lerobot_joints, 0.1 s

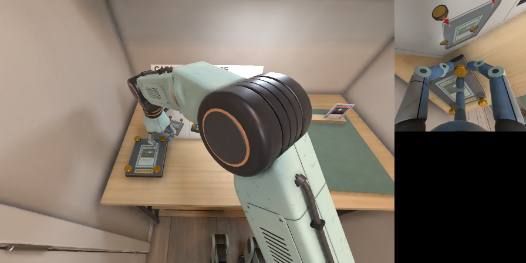R joints -43 33 76 -9 63 -168, 417 391 49, 0 -1 -100, -83 -56 0, 30, tips 0 -23 146, 20 12 147, -20 12 147. Torso joints 167. Base. Camera 55 216 571, 62 5 -79, 8 -100 0
{"j1.pos": -43.0, "j2.pos": 33.3, "j3.pos": 76.2, "j4.pos": -8.9, "j5.pos": 62.7, "j6.pos": -167.6, "grip.pos": 21, "thumb_x.pos": 0.0, "thumb_y.pos": -23.0, "thumb_z.pos": 146.4, "index_x.pos": 20.2, "index_y.pos": 11.7, "index_z.pos": 146.6, "middle_x.pos": -19.7, "middle_y.pos": 11.5, "middle_z.pos": 146.5, "t1.pos": 167.2, "forward.pos": 0.0, "left.pos": 0.0, "turn_left.pos": 0.0}

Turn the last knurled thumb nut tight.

{"j1.pos": -43.0, "j2.pos": 33.3, "j3.pos": 76.2, "j4.pos": -8.9, "j5.pos": 62.7, "j6.pos": -169.8, "grip.pos": 21, "thumb_x.pos": 0.0, "thumb_y.pos": -23.1, "thumb_z.pos": 146.4, "index_x.pos": 20.3, "index_y.pos": 11.8, "index_z.pos": 146.5, "middle_x.pos": -20.0, "middle_y.pos": 11.7, "middle_z.pos": 146.6, "t1.pos": 167.2, "forward.pos": 0.0, "left.pos": 0.0, "turn_left.pos": 0.0}
